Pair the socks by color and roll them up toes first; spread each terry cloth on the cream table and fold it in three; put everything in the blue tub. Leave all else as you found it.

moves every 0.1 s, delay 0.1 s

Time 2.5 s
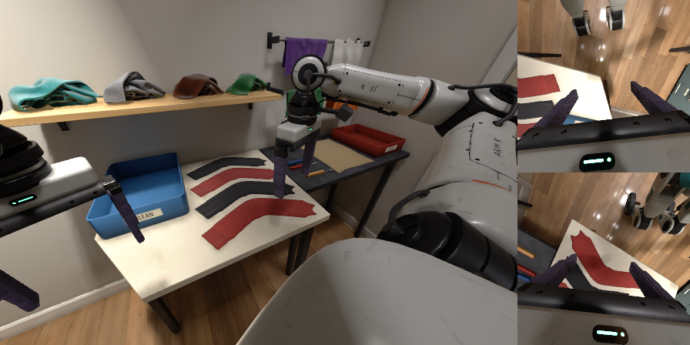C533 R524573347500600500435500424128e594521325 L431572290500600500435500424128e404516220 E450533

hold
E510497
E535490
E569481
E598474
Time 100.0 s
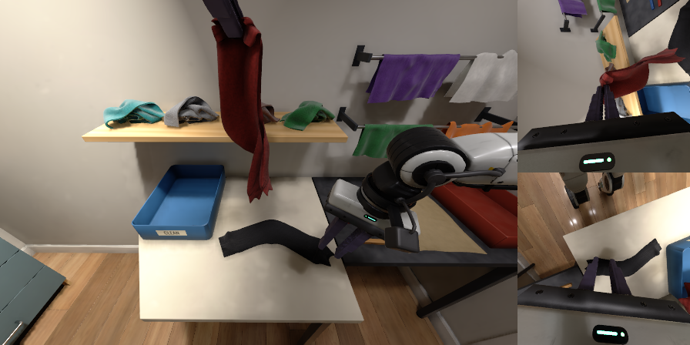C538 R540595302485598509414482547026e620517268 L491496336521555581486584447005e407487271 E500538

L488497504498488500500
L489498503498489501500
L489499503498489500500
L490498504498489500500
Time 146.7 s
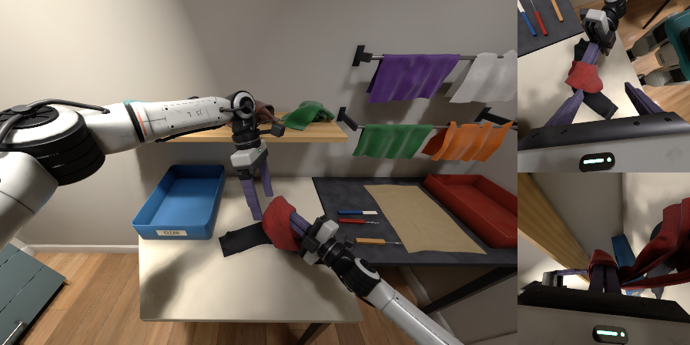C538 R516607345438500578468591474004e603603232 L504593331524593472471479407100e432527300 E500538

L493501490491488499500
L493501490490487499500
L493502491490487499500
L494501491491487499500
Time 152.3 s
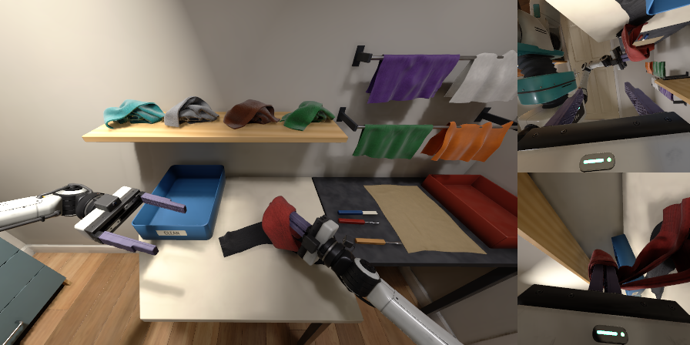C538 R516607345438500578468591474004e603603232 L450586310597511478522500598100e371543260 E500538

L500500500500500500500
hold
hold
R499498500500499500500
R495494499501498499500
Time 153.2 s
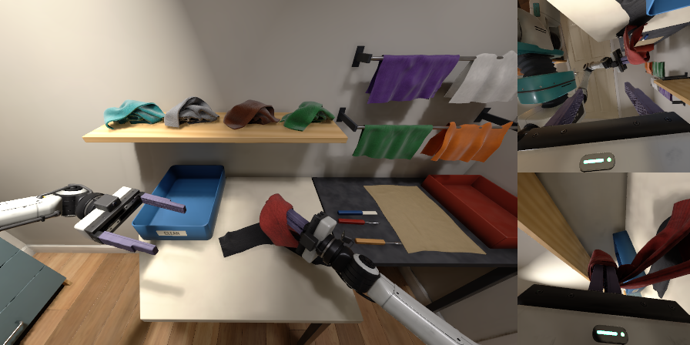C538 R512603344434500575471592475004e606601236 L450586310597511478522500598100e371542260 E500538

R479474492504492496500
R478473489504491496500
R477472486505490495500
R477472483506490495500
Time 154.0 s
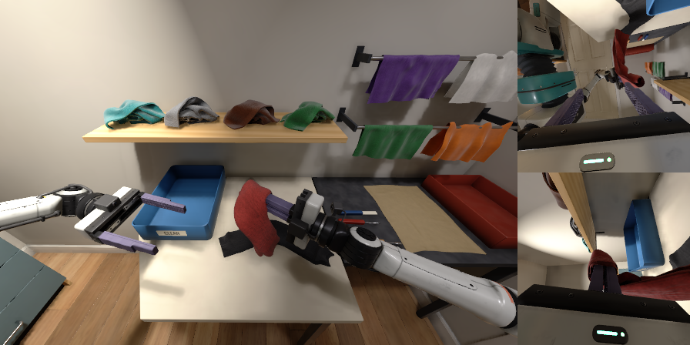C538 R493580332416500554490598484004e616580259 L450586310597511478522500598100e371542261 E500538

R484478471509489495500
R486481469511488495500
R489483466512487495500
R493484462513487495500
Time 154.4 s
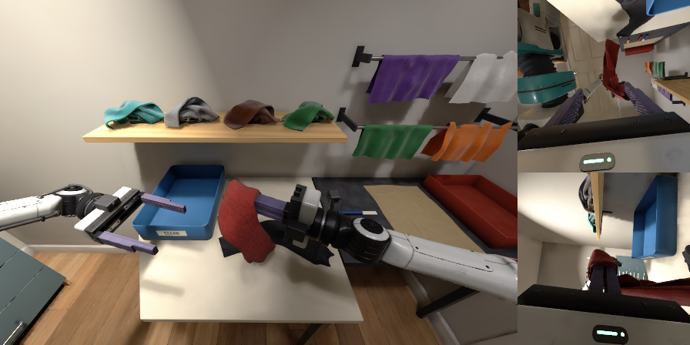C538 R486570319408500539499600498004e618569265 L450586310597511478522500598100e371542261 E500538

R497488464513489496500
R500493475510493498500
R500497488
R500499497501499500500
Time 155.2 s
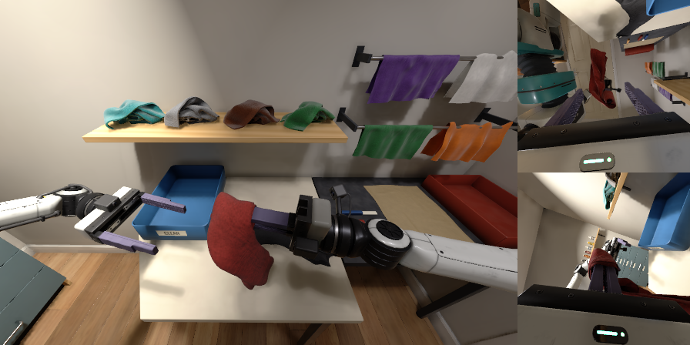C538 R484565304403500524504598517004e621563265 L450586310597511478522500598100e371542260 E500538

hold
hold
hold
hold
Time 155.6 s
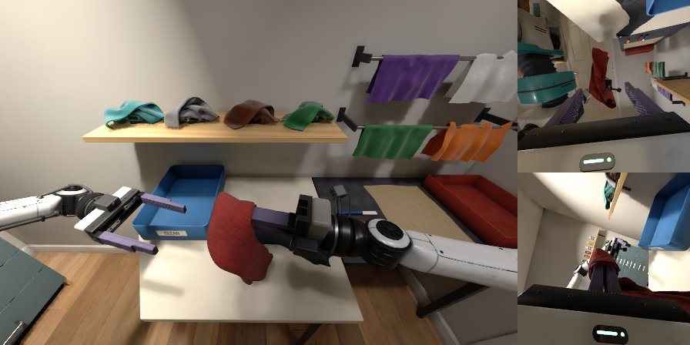C538 R484565304403500524504599517004e621563265 L450586310597511478522500598100e371542260 E500538

hold
hold
hold
hold
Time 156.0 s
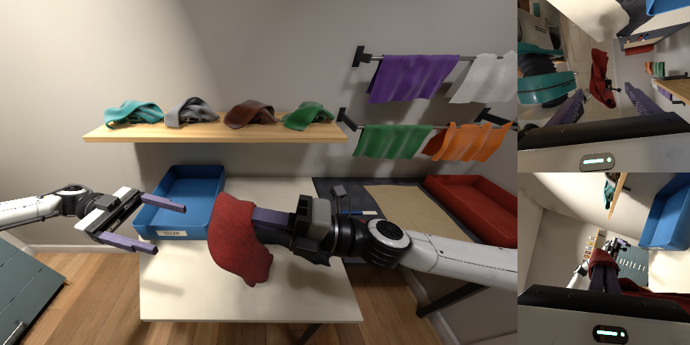C538 R484565304403500524504599517004e621563265 L450586310597511478522500598100e371542260 E500538

hold
hold
hold
hold
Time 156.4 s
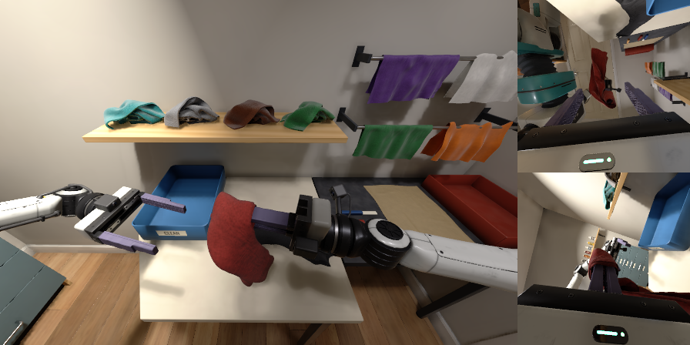C538 R484565304403500524504599517004e621563265 L450586310597511478522500598100e371542260 E500538

hold
hold
hold
hold
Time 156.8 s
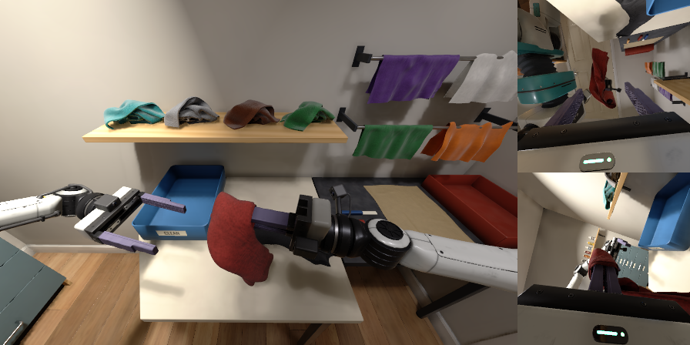C538 R484565304403500524504599517004e621563265 L450586310597511478522500598100e371542260 E500538

hold
hold
hold
hold
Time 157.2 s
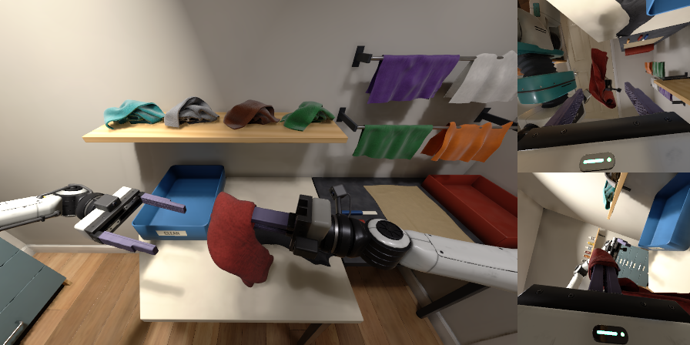C538 R484565304403500524504599517004e621563265 L450586310597511478522500598100e371542260 E500538

hold
hold
hold
hold
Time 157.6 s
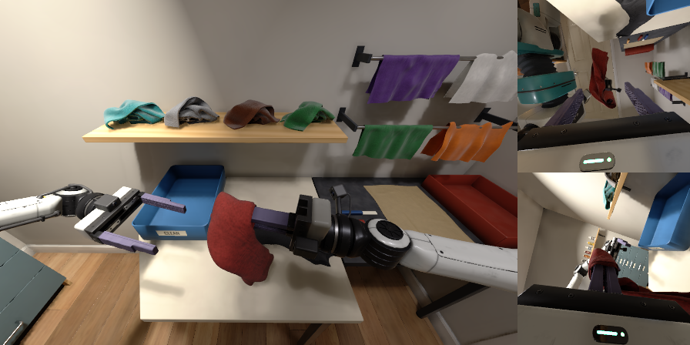C538 R484565304403500524504599517004e621563265 L450586310597511478522500598100e371542260 E500538

L502508498500498500500
L505516496500496500500
L507524494500494500500
L510529492500492499500
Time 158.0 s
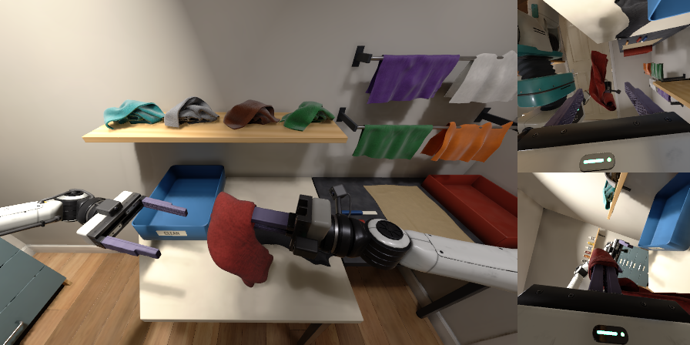C538 R484565304403500524504599517004e621563265 L451590309598510481519500598100e371543259 E500538

L512529491500491499500
L513525491500491500500
L514518490500491500500
L515512489500489500500
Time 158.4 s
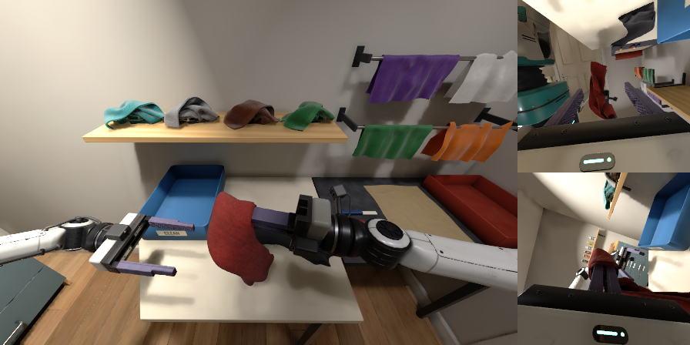C538 R484565304403500524504599517004e621563265 L456602305599509494506500600100e369548255 E500538

L517508487500487500500
L519506485500486499500
L521505484500485499500
L522504484500485500500
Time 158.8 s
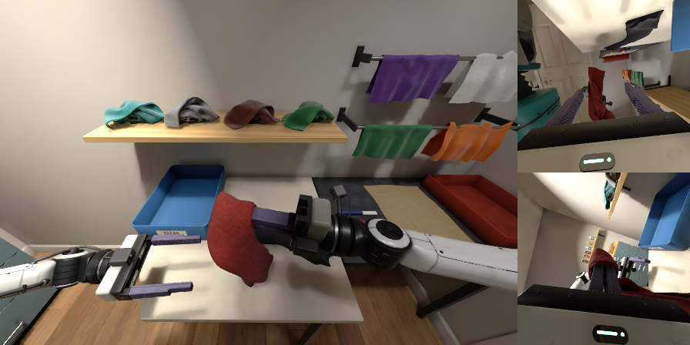C538 R484565304403500524504599517004e621563265 L464606300599508513487500599100e366549246 E500538

L523502484501485500500
L524502485501485500500
L525503488500486500500
L525502491500486499500
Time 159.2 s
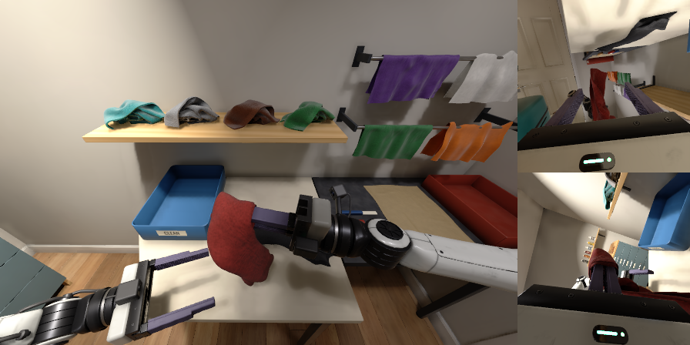C538 R484565304403500524504599517004e621563265 L474607293593508536464500593100e364551239 E500538

L524502496500488500500e506521508
L524502501500491501500
L525502505501495500500
L525502508501497500500
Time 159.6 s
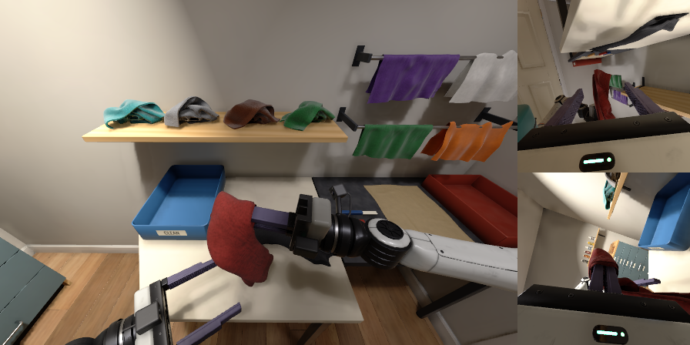C538 R484564304403500524504599517004e621563265 L485608290585507551448501586100e367560242 E500538

L526502512
L527502514500499501500
L527501518500498500500
L526500521500498500500e520518523
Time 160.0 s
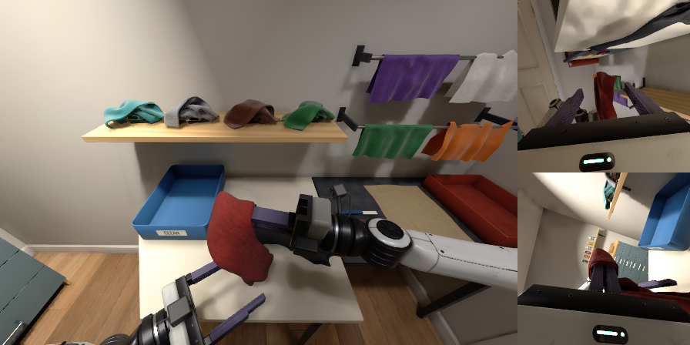C538 R484564304403500524504599517004e621563265 L497609295584507554446500584100e373571249 E500538

L521500519
L515500515499499501500
L508500508
hold
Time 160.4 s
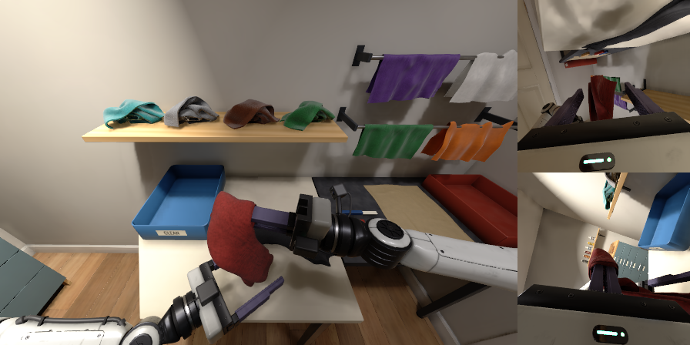C538 R484564304403500524504599517004e621563265 L507609303583507556444500583100e381577257 E500538

hold
hold
hold
L500500500500500500495
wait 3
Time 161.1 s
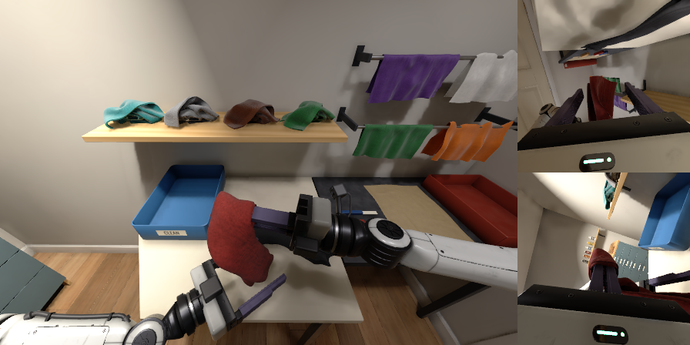C538 R484564304403500524504599517004e621563265 L507609304583508556444500583100e381577258 E500538

L500500500500500499495
hold
L500500500500500500495
hold
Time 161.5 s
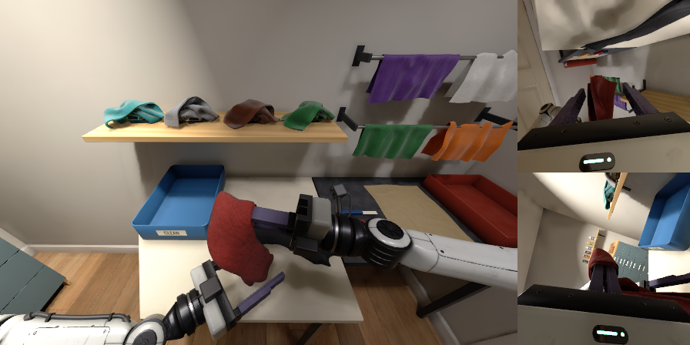C538 R484564304403500524504599517004e621563265 L507609303583507556444501583090e381578258 E500538

L500500500500500500495
hold
L500500500500500500495
hold
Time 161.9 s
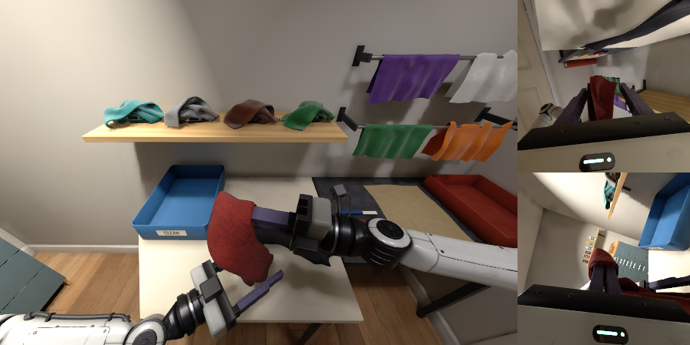C538 R484564304403500524504599517004e621563265 L507609304583507556444501583080e381578258 E500538

L500500500500500500495
hold
L500500500500500500495
hold
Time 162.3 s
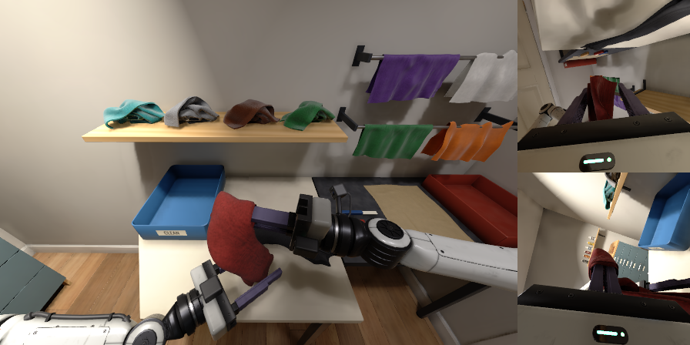C538 R484564304403500524504599517004e621563265 L507609304583507556444501583070e381578258 E500538

L500500500500500500495
hold
L500500500500500500495
hold
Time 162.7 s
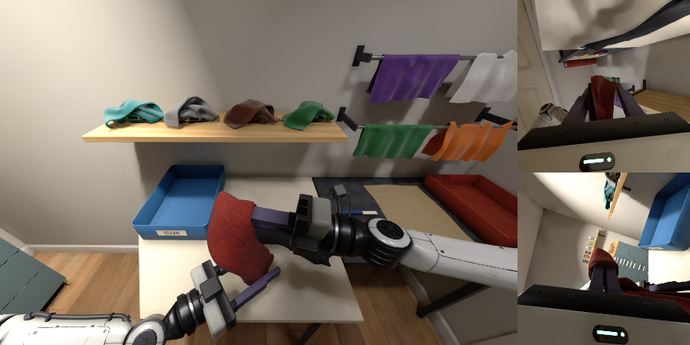C538 R484564304403500524504599517004e621563265 L507609304583507556444501583060e381578258 E500538

L500500500500500500495
hold
L500500500500500500495
hold
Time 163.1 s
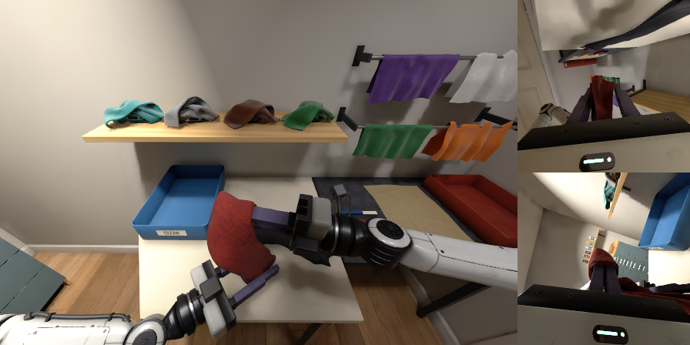C538 R484564304403500524504599517004e621563265 L507609304583507556444501583050e381578258 E500538

L500500500500500500495
hold
L500500500500500500495
hold
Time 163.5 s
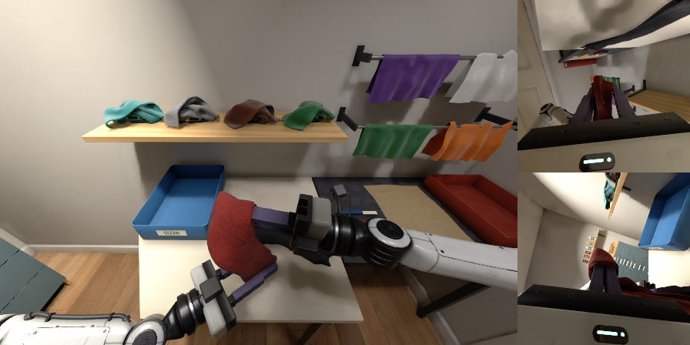C538 R484564304403500524504599517004e621563265 L507609304583507556444501583040e381578258 E500538

L500500500500500500495
hold
L500500500500500500495
hold
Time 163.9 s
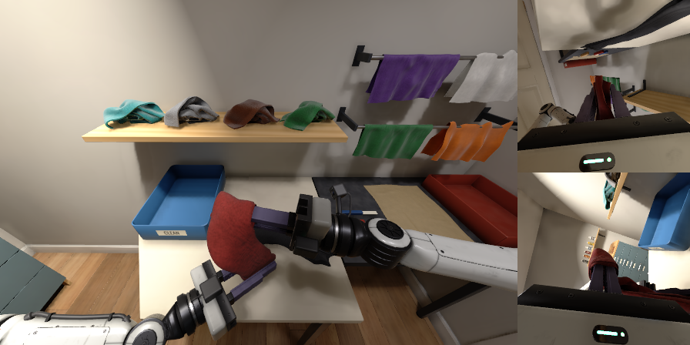C538 R484564304403500524504599517004e621563265 L507609304583507556444501583030e381578258 E500538

L500500500500500500495
hold
L500500500500500500495
hold
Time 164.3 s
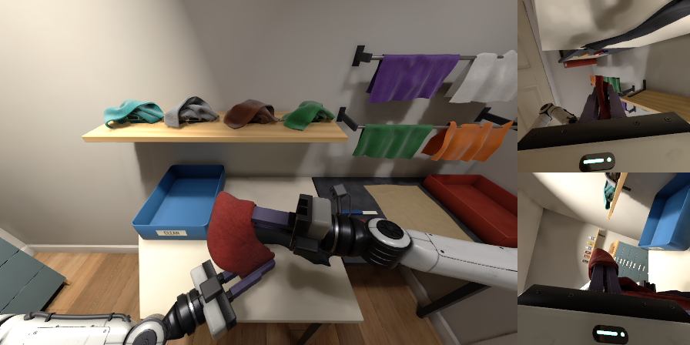C538 R484564304403500524504599517004e621563265 L507609304583507556444501583020e381578258 E500538

L500500500500500500495
hold
L500500500500500500497
hold
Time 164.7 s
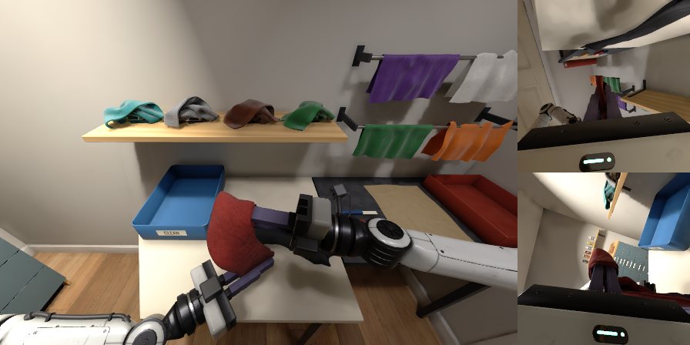C538 R484564304403500524504599517004e621563265 L507609304583507556444501583011e381578258 E500538

L500500500500500500497
hold
hold
hold
hold
L500500500500500500505
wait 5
L500499499501503500500
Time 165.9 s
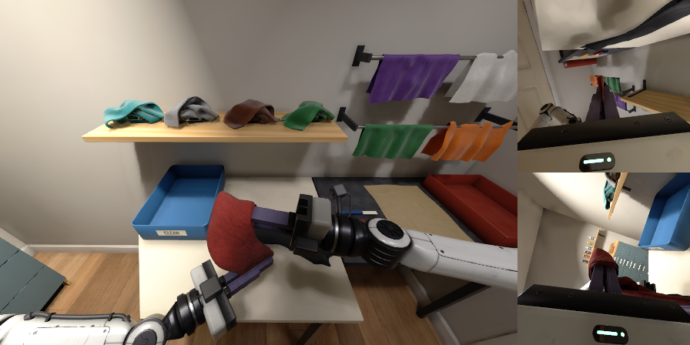C538 R484564304403500524504599517004e621563265 L507609304583507556444500583005e381578258 E500538

L500499498501507500500
L501498497500512500500
L501498497500515500500
L500498497500516500500
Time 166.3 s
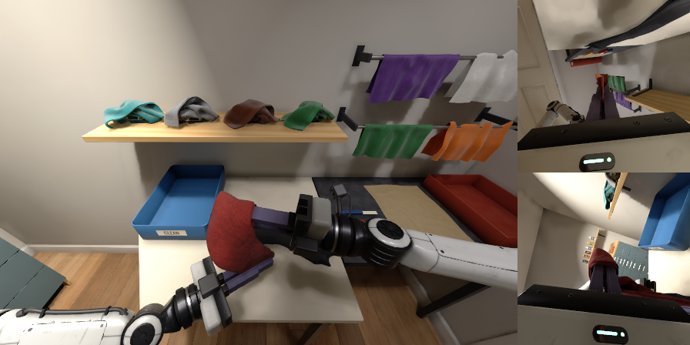C538 R484564304403500524504599517004e621563265 L507608303588507547453500588005e380575258 E500538

L500498496500516500500
L500497496500516500500
L499496496500516500500
L498495497503516500500
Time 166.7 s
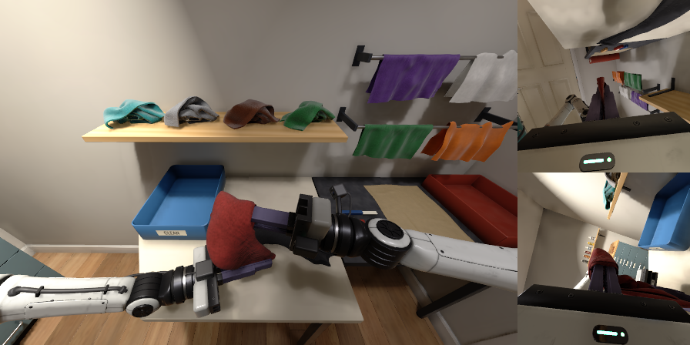C538 R484564304403500524504599517004e621563265 L507607301597506525475499597005e380564267 E500538

L498495499506515500500
L498494502507515500500
L498494505507514499500
L498494506507514499500e515491516
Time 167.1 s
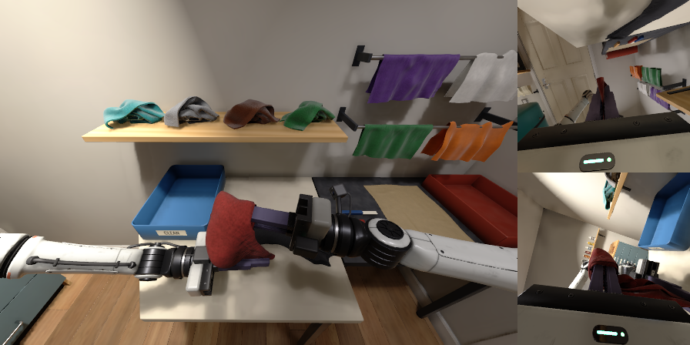C538 R484564304403500524504599517004e621563265 L506605301600506503498492600005e385553278 E500538

L498493506508513499500e511495511
L499492507511509499500e506501505
L500492509514504497500
L499492511515502496500
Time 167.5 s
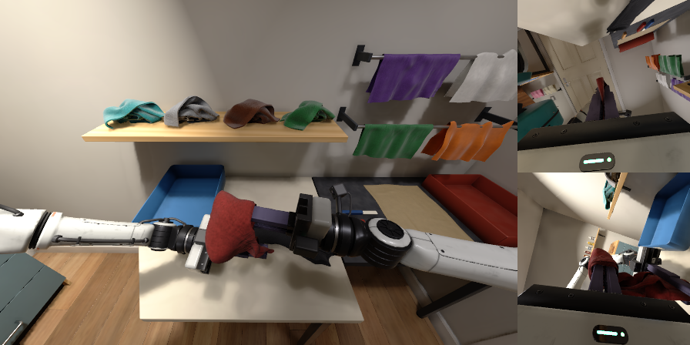C538 R484564304403500524504599517004e621563265 L505602304599505485516478596005e390550283 E500538

L499491512516502496500
L500490512516502496500
L501490511515502496500
L500490512515502496500
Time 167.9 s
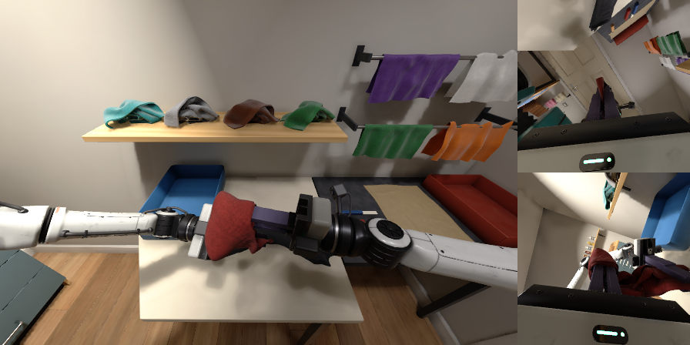C538 R484564304403500524504599517004e621563265 L505598309598503482517455588005e391551283 E500538

L500490512516502495500
L500490511515502496500
L500489510515502496500
L500488509516502496500
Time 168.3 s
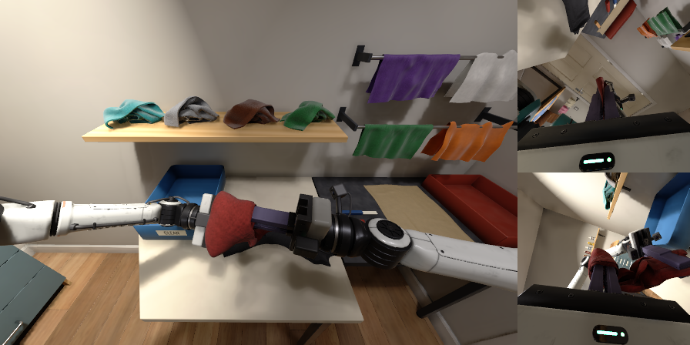C538 R484564304403500524504599517004e621563265 L505594314598501480516435574005e393552285 E500538

L500489508515502496500
L500489508515501496500e503496503
L500489506516501496500
L499488506516501496500
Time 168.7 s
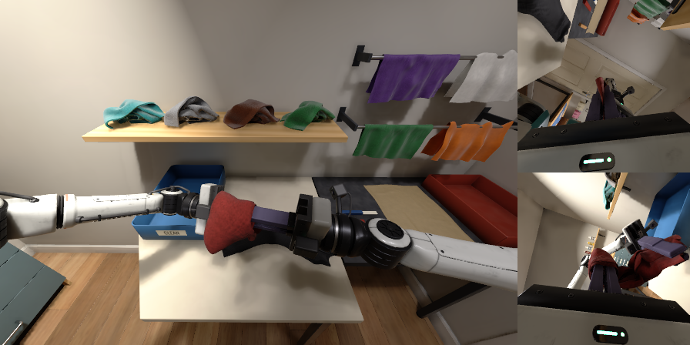C538 R484564304403500524504599517004e621563265 L505588318597500477514419556005e395551286 E500538

L499489505515500496500
L499489505515500496500
L499488505515500496500
L499487506515500496500
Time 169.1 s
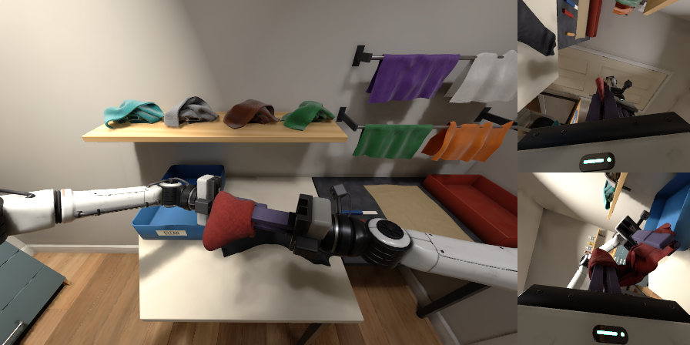C538 R484564304403500524504599517004e621563265 L505583320597500476509407535005e394550286 E500538

L499487505516500496500
L499488504516500496500
L499487504515500496500
L499487504515500496500
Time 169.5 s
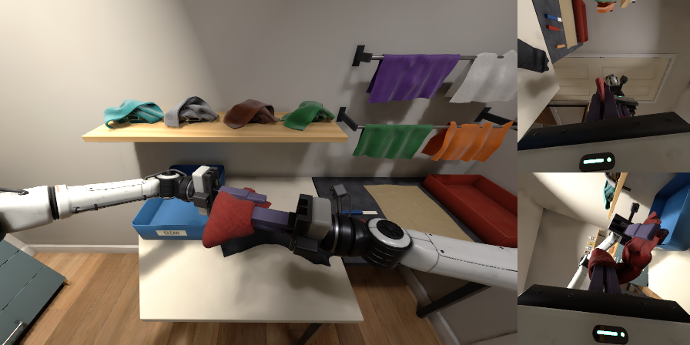C538 R484564304403500524504599517004e621563265 L504578323597500476503401512005e394550285 E500538

L498487503516500497500
L498486502516500497500e497493499
L498486502515500496500
L499489501512500497500
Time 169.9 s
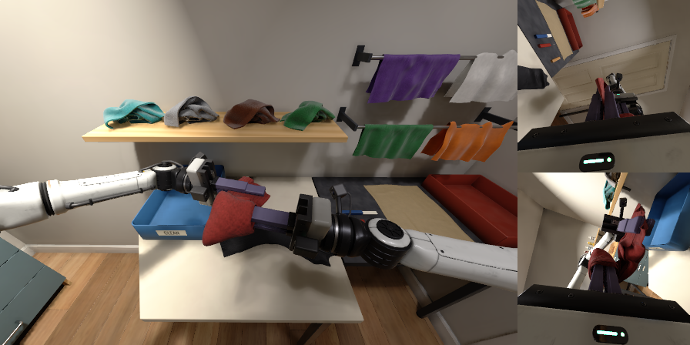C538 R484564304403500524504599517004e621563265 L504572324597501476498401488005e392548285 E500538

L499492500508500498500
L500496500504500498500
L500499500
L500500500500500500500
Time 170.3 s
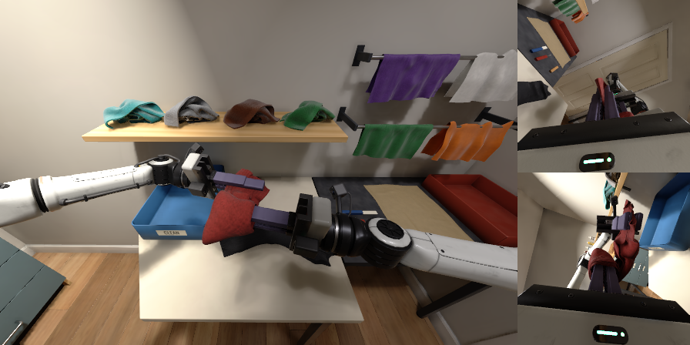C538 R484564304403500524504599517004e621563265 L503568324597500477494403475005e392547284 E500538

hold
hold
hold
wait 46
L500497500504500499500
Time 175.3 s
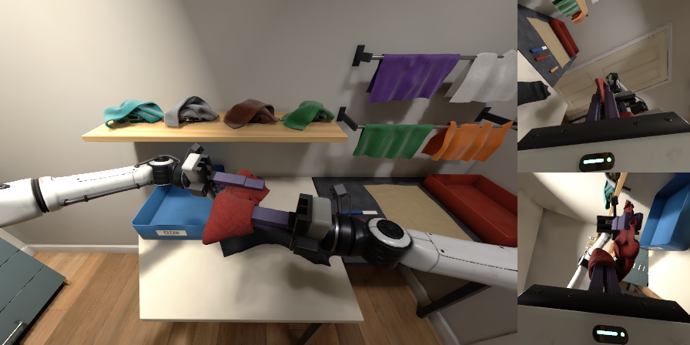C538 R484564304403500524504599517004e621563265 L503568324597500477494403475005e392547284 E500538

L499494500507500498500
L498490499511500498500
L498488498514500497500
L498487497515501496500
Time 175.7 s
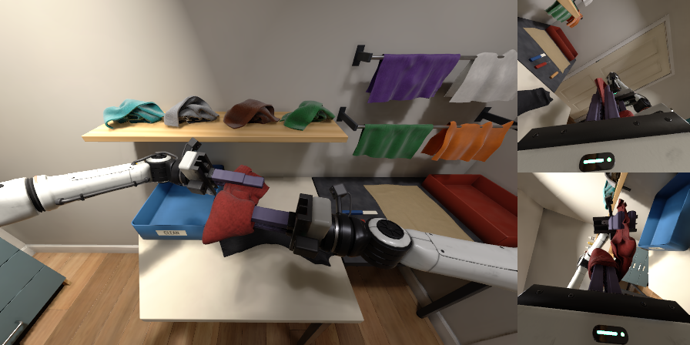C538 R484564304403500524504599517004e621563265 L503565324597500477491408462005e391547284 E500538

L498488497515501496500
L498488496515500496500
L498488495515500496500
L497489496515500497500e495495496
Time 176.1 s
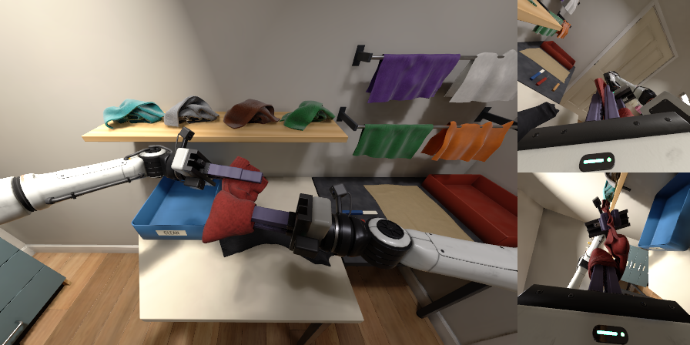C538 R484564304403500524504599517004e621563265 L502559322597500476486419442005e389547282 E500538

L497490496515500497500
L497490495515500496500
L497490494515501496500
L497490494515501497500
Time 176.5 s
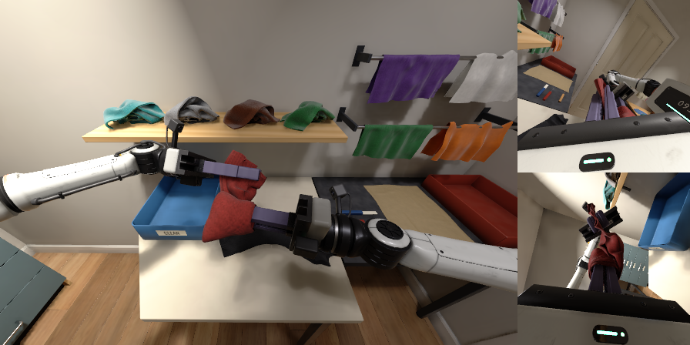C538 R484565304403500524504599517004e621563265 L501555320597500476482436425005e386546280 E500538

L498491494515500497500
L497491493515500496500
L497491493515500496500
L497491492515500496500
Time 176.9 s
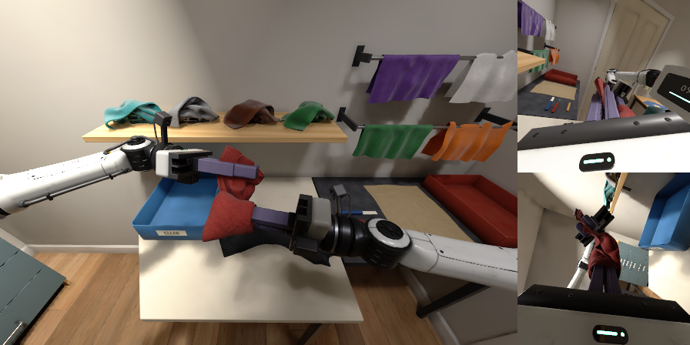C538 R484565304403500524504599517004e621563265 L499551317597501476479456413005e384547278 E500538

L496491491515501496500
L496491489515501497500e493496493
L496492488515500497500
L496493489515500496500
